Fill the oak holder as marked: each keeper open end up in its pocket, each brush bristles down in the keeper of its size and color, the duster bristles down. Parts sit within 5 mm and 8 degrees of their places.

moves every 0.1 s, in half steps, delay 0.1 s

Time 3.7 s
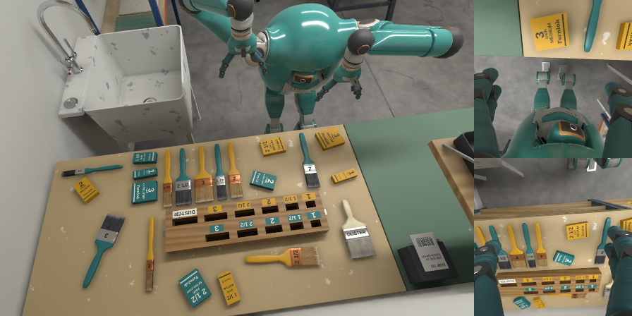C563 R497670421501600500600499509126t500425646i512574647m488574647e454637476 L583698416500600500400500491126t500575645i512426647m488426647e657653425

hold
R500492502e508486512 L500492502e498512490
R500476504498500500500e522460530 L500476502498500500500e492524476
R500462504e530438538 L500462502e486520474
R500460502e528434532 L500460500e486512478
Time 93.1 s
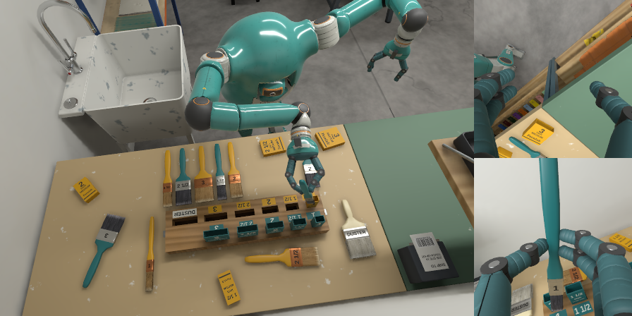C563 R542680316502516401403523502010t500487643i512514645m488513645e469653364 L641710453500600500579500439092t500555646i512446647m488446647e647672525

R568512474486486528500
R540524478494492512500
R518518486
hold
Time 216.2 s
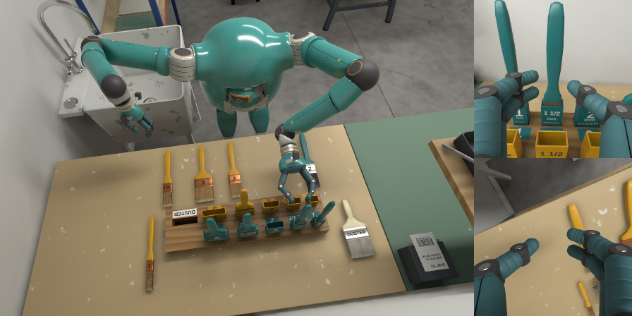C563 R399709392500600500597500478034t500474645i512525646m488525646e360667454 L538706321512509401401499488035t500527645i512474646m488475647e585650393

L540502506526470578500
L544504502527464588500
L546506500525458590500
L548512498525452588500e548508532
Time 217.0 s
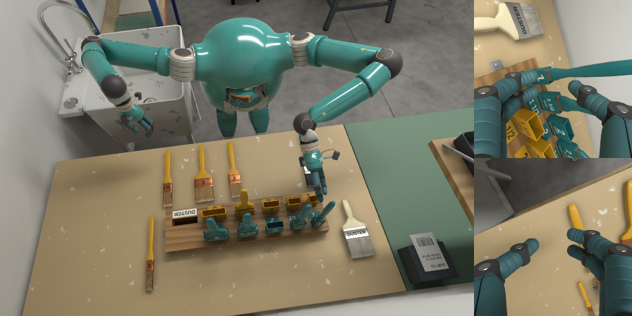C563 R399710392500600500597500478034t500474645i512525646m488525646e360667454 L557710324521563425480428433036t500528645i512474646m488474647e606654405

L560524496526430568500
L560524494528426564500
L558526494530424556500
L556528494534422550500e490516482
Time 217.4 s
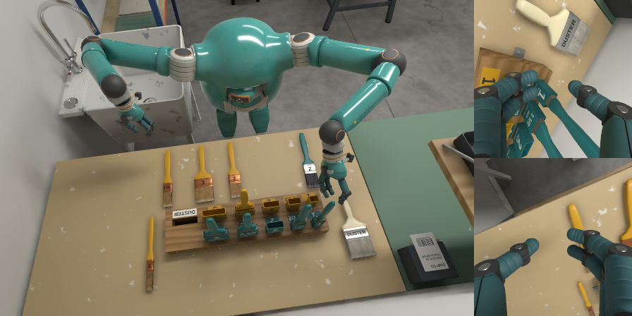C563 R399709392500600500597500478034t500474645i512525646m488525646e360667454 L570715323515585450552450431036t500528645i512474646m488474647e611658408

L552530492534418544500e480514474
L552530490534414536500
L550536488532416526500
L550544486526424518500
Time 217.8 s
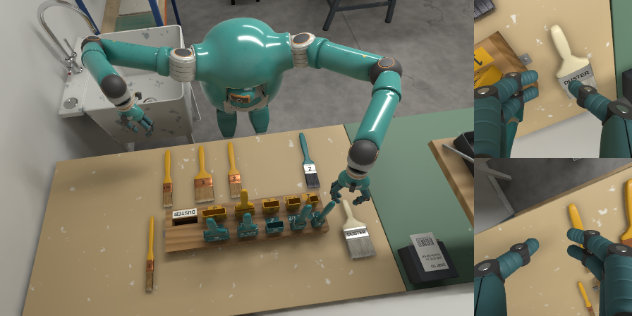C563 R399709392500600500597500478034t500474645i512525646m488525646e360667454 L581722322505598480595490471036t500528645i512474646m488474647e608662403

L542550488516442510500
L528550492508470502500
L514538496502490500500
L504518498
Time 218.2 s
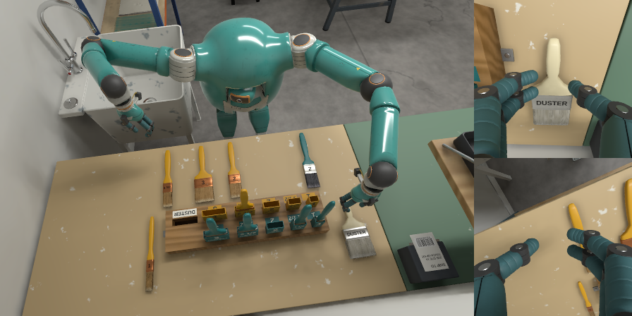C563 R399709392500600500597500478034t500474645i512525646m488525646e360667454 L589732320500600496599500512036t500528645i512474646m488474647e602670396

hold
hold
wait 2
L500500498
hold
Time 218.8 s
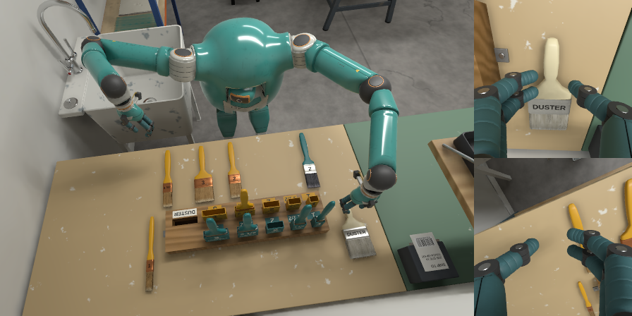C563 R399709392500600500597500478034t500474645i512525646m488525646e360667454 L590735319500600495599500513036t500528645i512474646m488474647e602671396

L500500498
hold
hold
hold
L500510500
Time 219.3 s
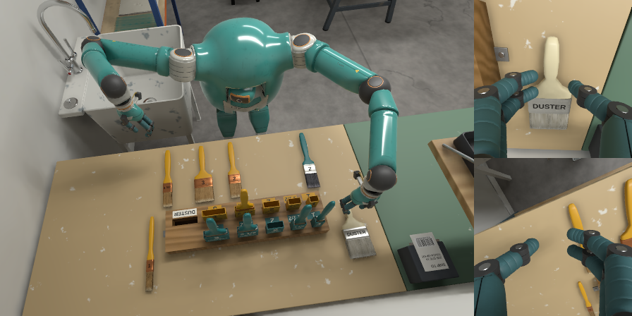C563 R399709392500600500597500478034t500474645i512525646m488525646e360667454 L590734319500600495599500512036t500528645i512474646m488474647e602671396

L498522500
L496538500e496508494
L496548498500500498500e496516496
L496546498e498522496
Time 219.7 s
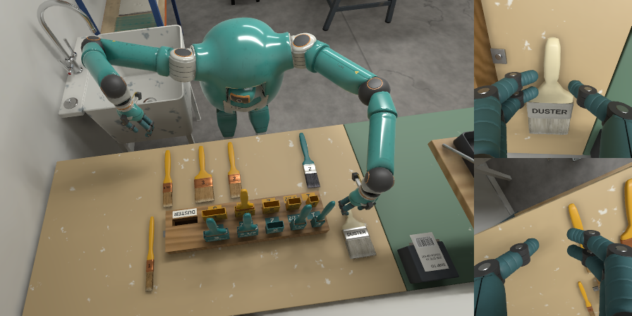C563 R399709392500600500597500478034t500474645i512525646m488525646e360667454 L590739319500600496599500513036t500528645i512474646m488474647e602672395

L498540500t500497500i500503500m500503500e500520498
L502528500t500496499m500504499e498508498
L502522500t500498500m500502500e498508498
L500510500t500496499i500503499m500504499
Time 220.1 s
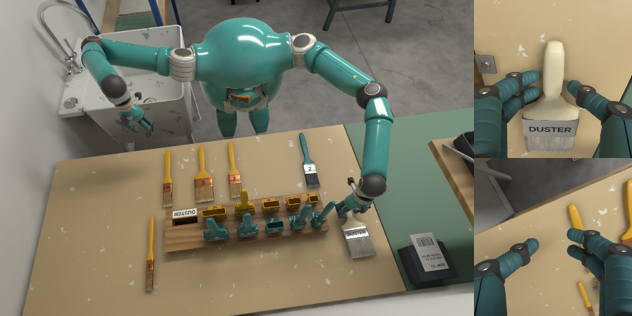C563 R399709392500600500597500478034t500474645i512525646m488525646e360667454 L589748319501600495599499513032t500525645i512476646m488476647e601676394

Lt500491498i500507498m500507498
Lt500499500i500501500m500501500
L500500500t500500501i500501501m500502501
Lt500499500m500501500
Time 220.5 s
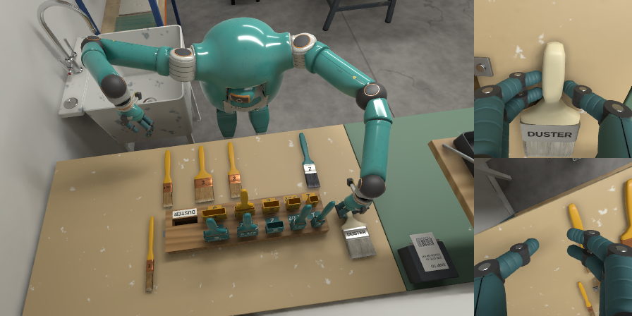C563 R399709392500600500597500478034t500474645i512525646m488525646e360667454 L589749319501600495599500513024t500521644i512479646m488480646e601677394

Lt500488496i500508498m500509497
Lt500480492i500515495m500515494
Lt500479491i500516494m500516494
Li500517494m500516494
hold
